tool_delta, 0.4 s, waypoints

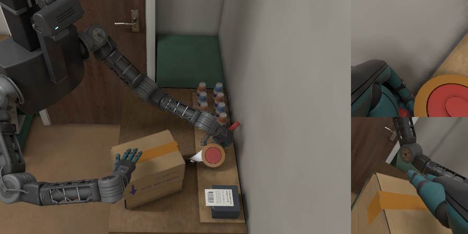R -137 1154 692, 5 97 22, 25 -23 94, 30, tips 55 104 75, 27 144 97, 4 154 101, -18 145 97. L 272 1302 966, -4 95 31, -99 -7 8, 13, tips -9 -25 120, 20 -52 123, 4 -54 122, -12 -64 124. Base. Camera 1398, 3 76 65, 100 -5 0

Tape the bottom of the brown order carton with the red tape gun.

R498501497500500500499t499500500i500499500m500500500r500500500 L496494485504501500487t520462490i499511495m501505498r501514494 B500500500
